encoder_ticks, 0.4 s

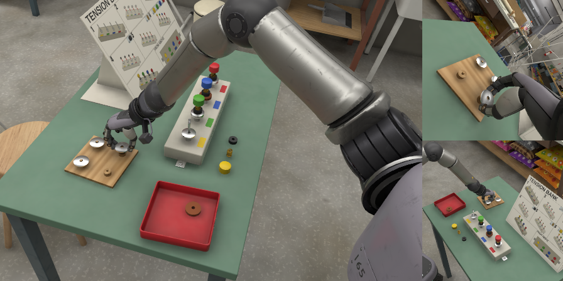R joints 126 38 -20 88 -67 11 46, 493 -465 38, 0 0 -100, 94 -34 0, 28, tips 13 18 104, 20 59 105, 5 60 105, -8 34 51. Torso joints 775. Base. Camera 399 200 724, -13 -70 -70, -99 9 10
3485,2479,1819,3045,1287,2170,2577,28,13,18,104,20,59,105,5,60,105,-8,34,51,775,0,0,2048

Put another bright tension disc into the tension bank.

3716,2464,1638,3228,1218,2206,2568,13,14,35,100,19,52,103,5,52,103,-8,34,49,775,0,0,2048
